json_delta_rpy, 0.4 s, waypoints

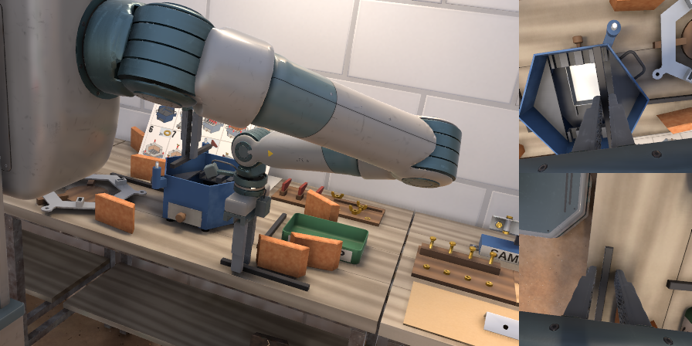R 415 -235 17, 0 0 -100, 100 0 0, 29. L 602 5 161, -1 1 -100, -1 100 1, 11. Base. Camera -499 -587 589, 88 32 -35, 38 -92 11

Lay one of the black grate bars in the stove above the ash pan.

{"right": {"position": {"x": -0.5, "y": 1.2, "z": 1.1}}, "left": {"position": {"x": -0.5, "y": 0.8, "z": -8.4}, "rotation": {"roll": -0.5, "pitch": -0.2, "yaw": -0.1}, "grip": 0.00}, "base": {"forward": -0.1, "left": 0.0, "turn_left": 0.0}}
